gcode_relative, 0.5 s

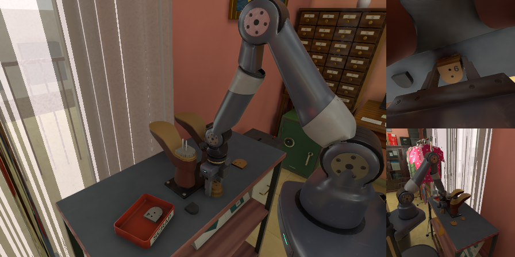R 371 -139 12, 0 0 -100, -55 -83 0, 49. Camera 351 488 570, 14 -88 -45, -98 -17 3

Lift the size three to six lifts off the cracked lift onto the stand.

G91 G1 X-0.3 Y-0.4 Z0.1 A0.0 B0.0 C0.0 S64.3
